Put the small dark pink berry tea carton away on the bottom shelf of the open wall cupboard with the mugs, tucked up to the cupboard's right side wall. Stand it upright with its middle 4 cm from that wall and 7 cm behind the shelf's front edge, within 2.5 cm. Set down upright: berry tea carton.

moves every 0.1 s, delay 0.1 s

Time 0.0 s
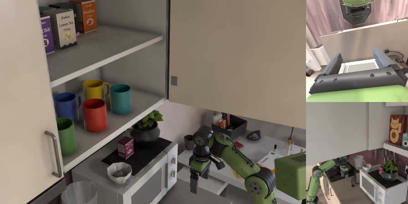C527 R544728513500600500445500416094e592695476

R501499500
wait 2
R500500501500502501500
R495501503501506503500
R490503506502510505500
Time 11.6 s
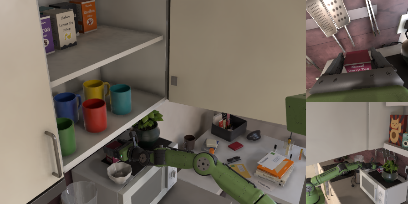C527 R448721576425514565565499576077e550699510

R502498500500500501497
hold
R502498499500499500497
hold
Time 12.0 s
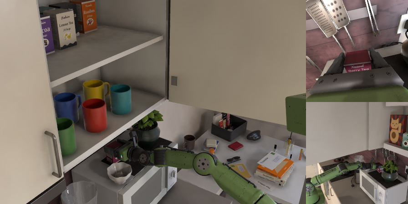C527 R448721576425514564565500576071e550699510

R502498500500500500497
hold
R501499500500500500497
hold
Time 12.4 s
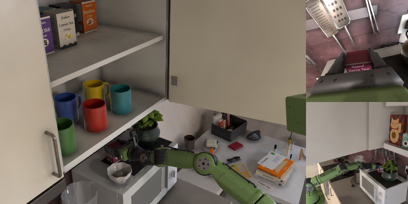C527 R448721576425514564565500576068e550699510

hold
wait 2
R507488496
R514478492
R524475487
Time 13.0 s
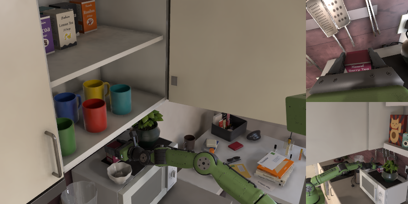C527 R449719575425514564565500576067e551697510

R533479482
R540481478
R543482476e537462497
R543481475e537466494
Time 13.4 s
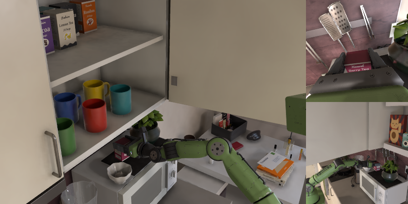C527 R461710568425514564565500576067e564680510

R542479475
R541477476
R541475476500501500500
R539475476e532472477
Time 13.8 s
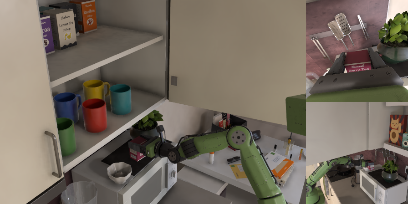C527 R480702557424514564565500576067e579664504

R536475477e537482490
R534472479e541491500
R534466481e542496503
R531459484e538493494
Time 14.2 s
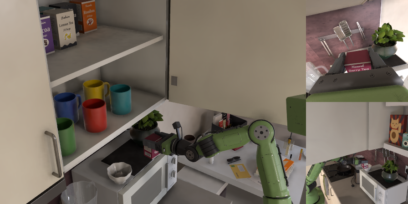C527 R495691546425514565565499576067e595656498

R526453486e532488480
R518450490500501501500e524488476
R512448493
R507446498
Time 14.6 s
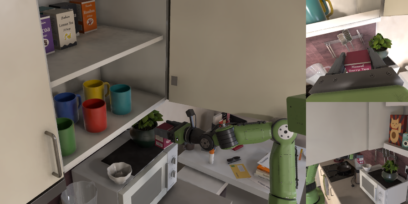C527 R506673540425514565566499575067e610651492

R504446501
R502446502
R501446502500501500500
R501448502
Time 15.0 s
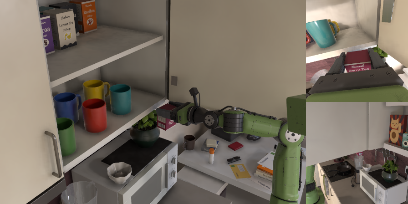C527 R508650540425514565566500575067e611649486

R501450501
R502457502
R502465501
R502478501
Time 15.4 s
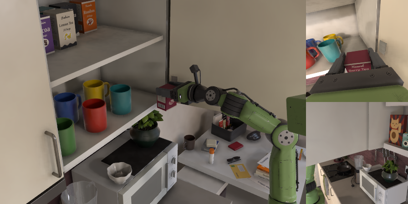C527 R508630541426515566566499575067e603647480

hold
R502497501
hold
hold
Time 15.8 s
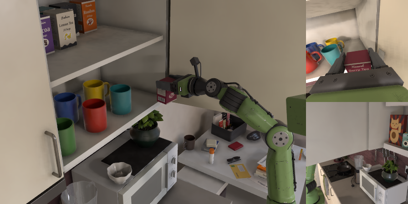C527 R508625541426515566566499575067e599647479

hold
hold
R495500507
R487501515
R479503521
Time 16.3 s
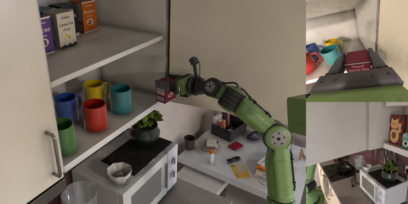C527 R506625543426514566566500575067e597648480

R475504525
R475504525500501500500
R477504523
R479503519
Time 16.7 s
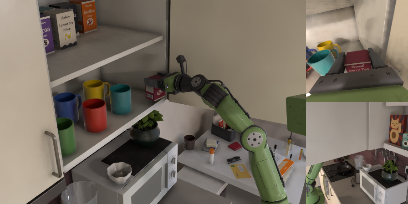C527 R495627554427515566567500574067e581653486

R482501517500500501500
R485502513
R489506512501500500500
R493507510
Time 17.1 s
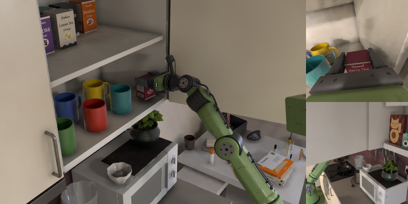C527 R486630561426515566567500574067e564664489

R497507507
R499505504
R501502501
hold
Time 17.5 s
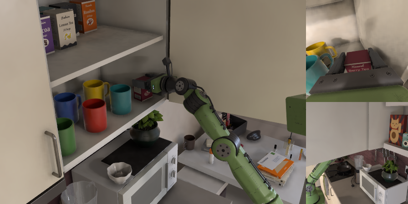C527 R484632563426515566567500575067e562666491

hold
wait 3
Re504497500
Re507494499
R502500500500500500509e506495499
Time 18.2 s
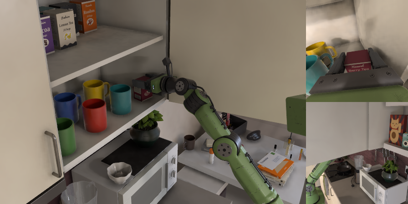C527 R484633563426515566567499575067e563665491

Re501499500
R504499498
R509497493
R517494487
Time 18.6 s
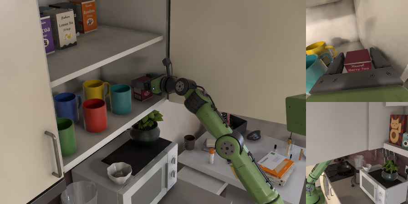C527 R484633563426515566567500575076e565664491

R522493482
R525493479
R527494477
R530494474
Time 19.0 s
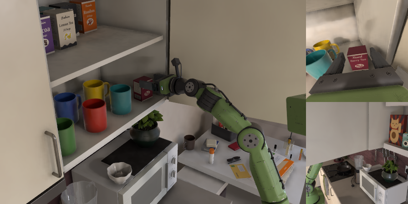C527 R493630555426514566567500574076e580653486

R533494471
R530495473
R520497483
R510499492
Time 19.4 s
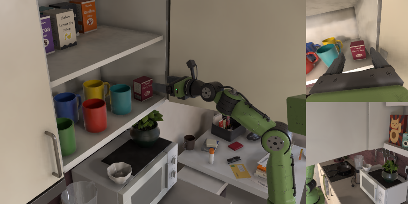C527 R506628543426514566567499574076e597646473

R507500497
R508499497
R509498495
R509498493
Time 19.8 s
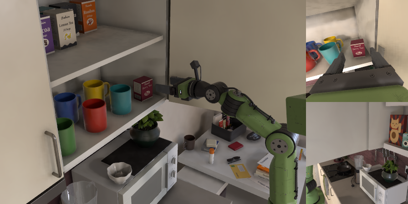C527 R508628541426515566567499574076e599645467

R507498495e506499500
hold
hold
hold
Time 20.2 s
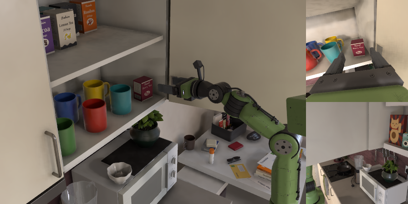C527 R510627540426515566567499574076e602645467

hold
hold
hold
hold
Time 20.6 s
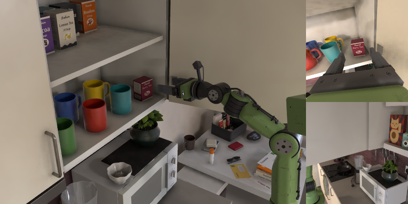C527 R510628540426515566567499574076e602645467

hold
hold
hold
hold
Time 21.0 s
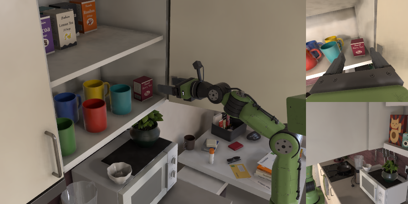C527 R510628540426515566567499574076e602645467

done
